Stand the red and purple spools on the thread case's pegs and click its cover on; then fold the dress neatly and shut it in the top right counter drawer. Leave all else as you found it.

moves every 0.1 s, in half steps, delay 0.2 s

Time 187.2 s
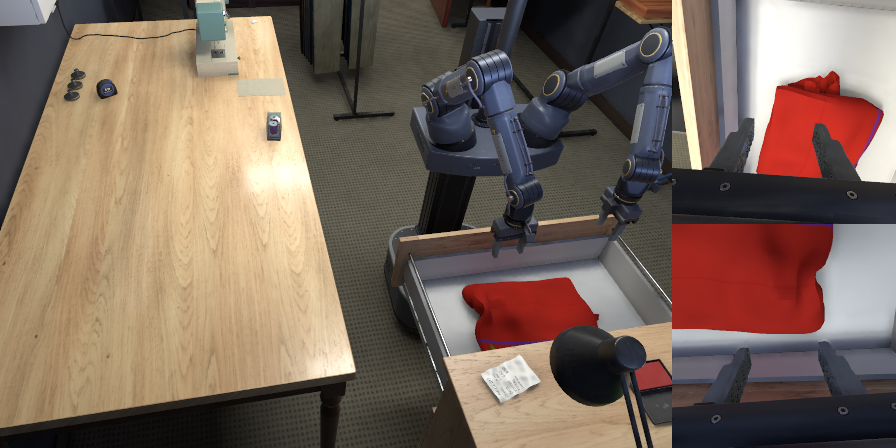C545 R633770500508600501402508482064e598654541 L707764515501600500518500402056e715646566

R550482595501500507500
R549482592499500506500
R541484580500500504500
R527488560500500504500
R515492534
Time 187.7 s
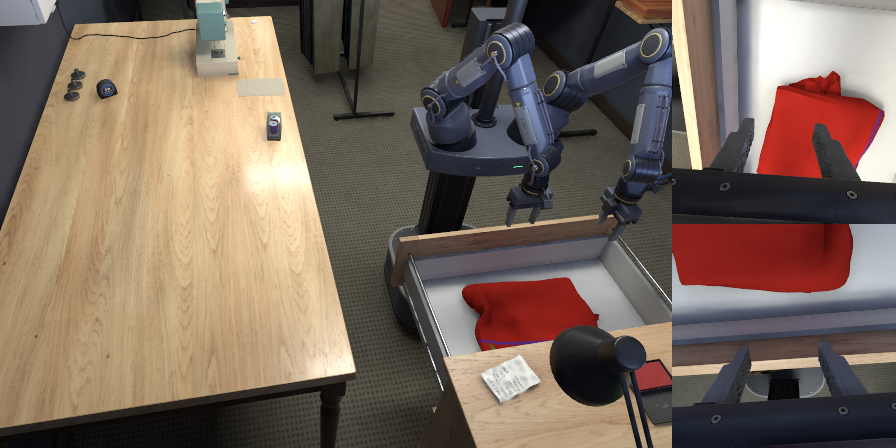C545 R647765525501600500402501481064e612644556 L707764515501600500518500402056e715646566

hold
hold
hold
R499510475500500500460 L493516483500500500520
R498522444500500500460 L483534461
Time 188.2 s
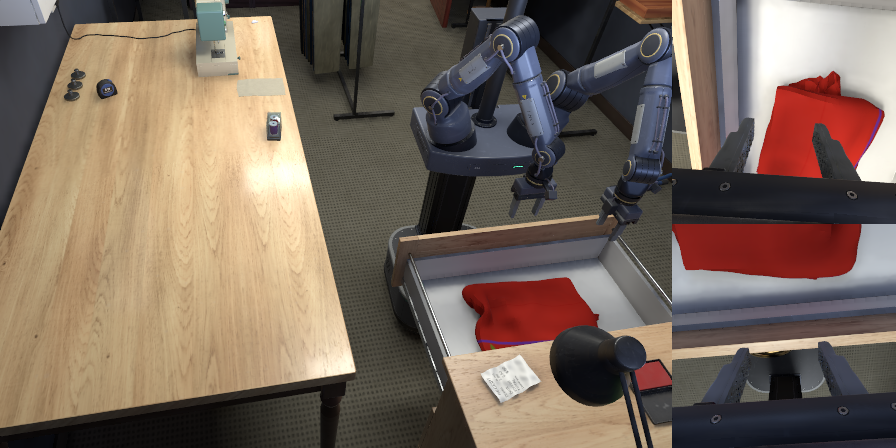C545 R650764531500600500402500482064e615641561 L707764515501600500518500402056e715646566

R498532421500500500460 L479546443
R498536412500500500460 L475552437
R497536410498500499460 L473556436e486566442
R498540412499500497467 L475556437
R501552420500500496500 L480562444
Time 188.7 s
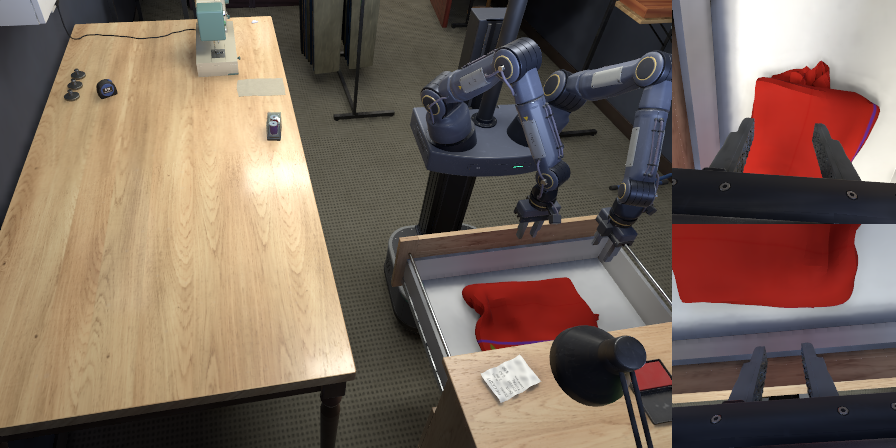C545 R649771512499600501402500482026e617650551 L702775502501600501518501402056e712656554

R501566429499500493500 L484568455
R501578447501500489500 L490572471
R502588463502500486500 L494574484
R505594471501500485500 L495576491
R505592476501500485500 L496574494
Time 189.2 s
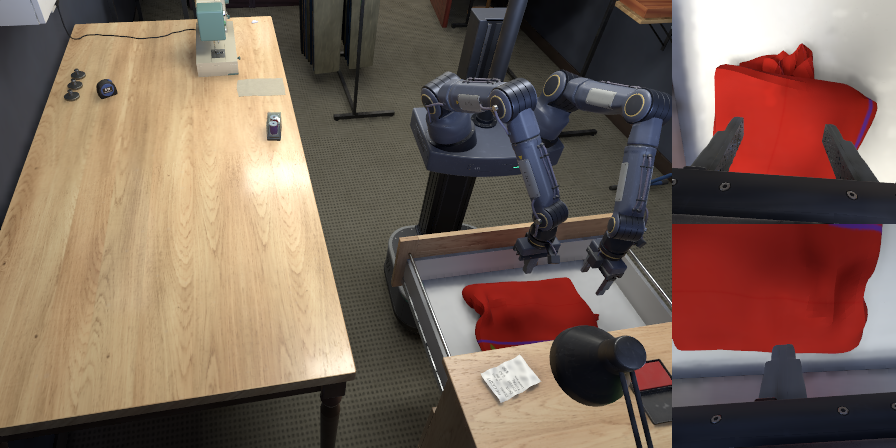C545 R650789493506600502402506482000e616669536 L698794489501600501518501402076e708675542

R503588479501500485500 L499568497
R502580483500500487500 L500564496
R497564488500500491500 L499554497
R492550494500500496500 L499544502
R490542497 L499538502e504540495
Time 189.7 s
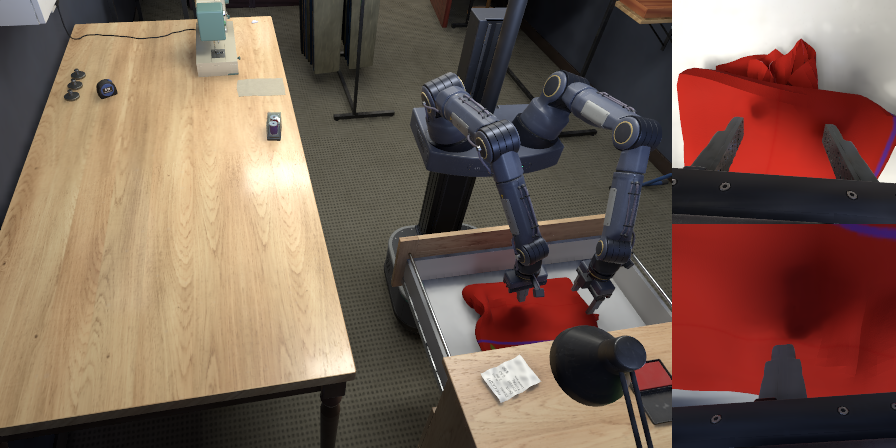C545 R651813487518598504403519482000e610693525 L698814487501600501518501402076e706692536

R488542501 L499540502
R487540498 L499540502
R485536499 L499536502
R477520498 L499522502
R464508496
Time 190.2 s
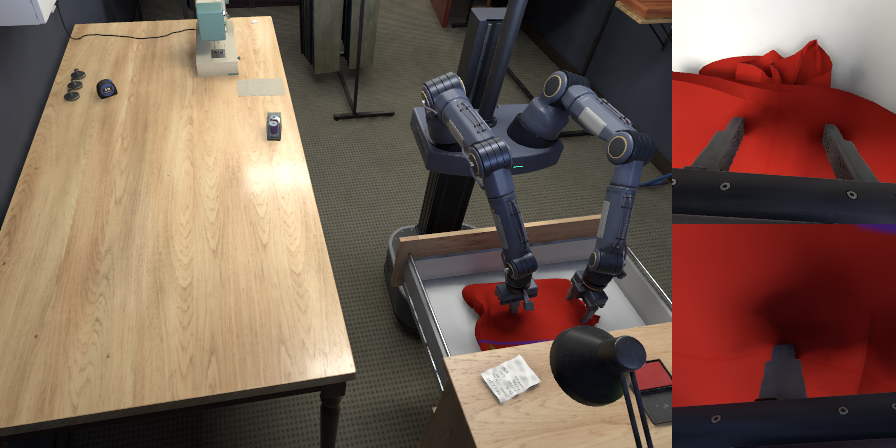C545 R648825486520598504404520482000e608705523 L698825487500600500518500402076e706703534

R458502495
R460502496
R475500497
R491500500
hold
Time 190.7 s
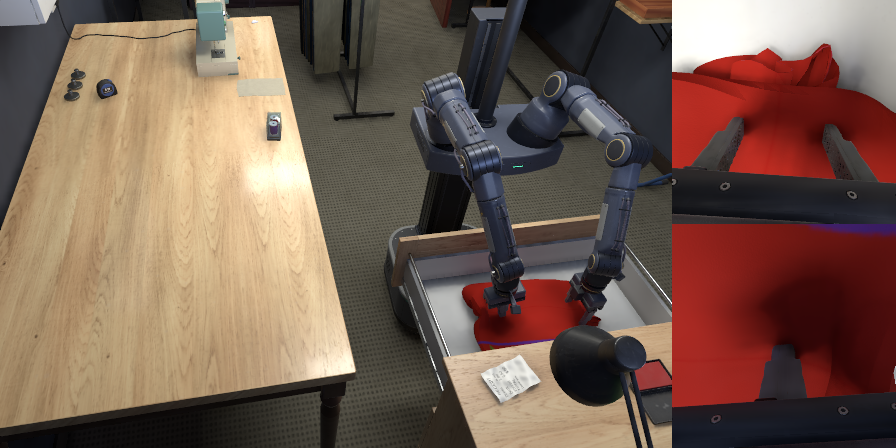C545 R639827484520598503404520482000e602707522 L698826487500600500518500402076e705705534

hold
R482500500
R464500496 L502504505
R458502495
R457502497
R460500496
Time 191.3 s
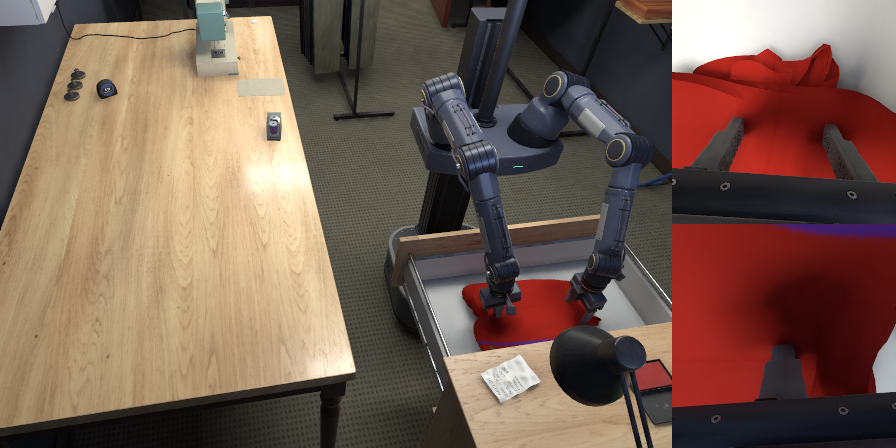C545 R635827484520598503404520482000e599707522 L698826487500600500518500402076e705705534

R459500493
R461500494
R464494496 L502500505
R476466499 L502474505
R488434503 L504442506
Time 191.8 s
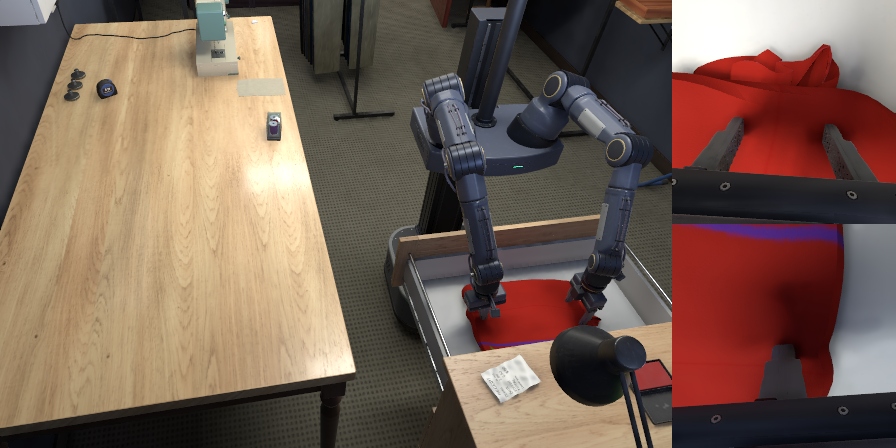C545 R624828482520598504404520482000e591707521 L698826487500600500518500402076e705705534

R493408505 L505416509
R495400511501500503500 L504404511
R508396520498500508500 L505398513
R525404532498500513500 L507404519
R534406536498500514500 L507406521e519424534
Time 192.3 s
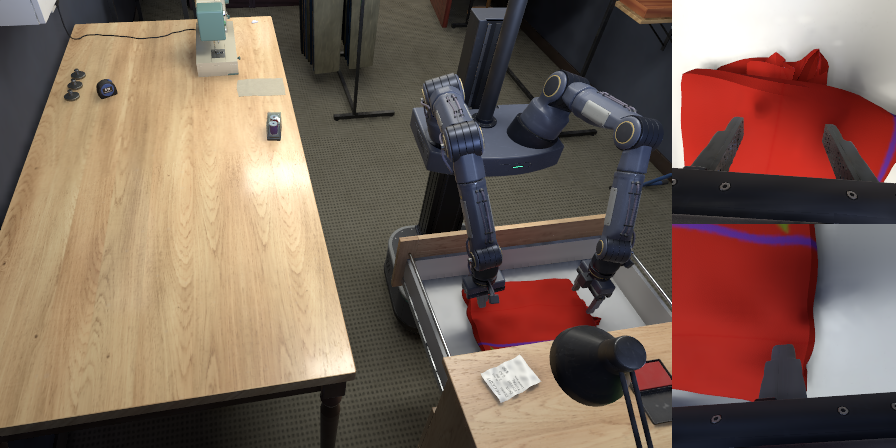C545 R620810482519598503404519482000e587689523 L699810488501600500518500402076e707689537

R536410540499500515500 L507408523
R537412547499500515500 L508412526
R538418554498500514500e545428550 L508418530
R540430564497500510500 L507432537
R544442575499500506500 L507442541
